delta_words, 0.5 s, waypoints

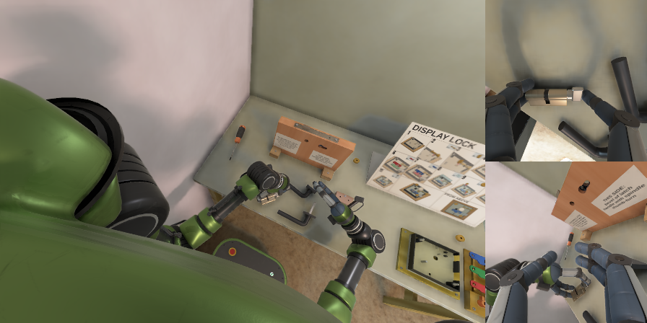R 274 677 268, -48 11 87, 54 82 20, 27, tips 0 -23 145, 12 21 146, -12 21 146. L 129 805 283, 0 100 0, 97 0 24, 73, tips 0 31 145, 12 -55 146, -12 -63 145. Base. Camera 825, 0 88 48, 100 0 0

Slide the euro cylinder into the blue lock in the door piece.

R right 7 up 1 near 1 tipnear 2 ccw 4 tipleft 2 open 1t500500500i500500500m500500500 L right 35 up 71 away 12 ccw 1 tipright 9 close 15t500479494i500501500m500529501 B500500500
